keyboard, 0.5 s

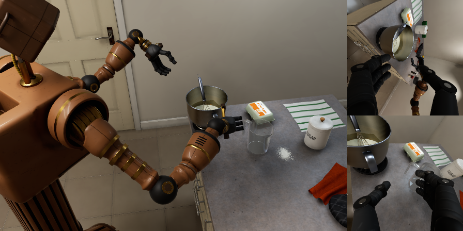R 223 996 1116, 40 59 70, 91 -35 -22, 57, tips 0 -43 145, 23 31 147, 0 32 147, -23 32 147. L -62 859 1433, 73 56 -40, 49 -83 -27, 64, tips 0 42 145, 23 -40 147, 0 -40 146, -23 -40 147. Camera 1193, -3 64 77, 100 5 0

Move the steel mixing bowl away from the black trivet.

R> a31 r8 w27 k10 q16 l7 x15 thumb 0 6 0 index 0 -1 0 middle 0 -2 0 ring 0 -2 0
